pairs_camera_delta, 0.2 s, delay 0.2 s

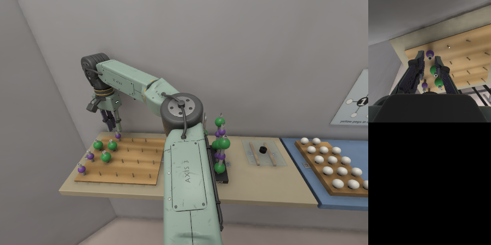R -281 15 693, 0 81 58, 94 20 -28, 24. Camera 501, 0 -81 -58

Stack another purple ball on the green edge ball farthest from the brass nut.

position x=+1 y=+11 z=+9
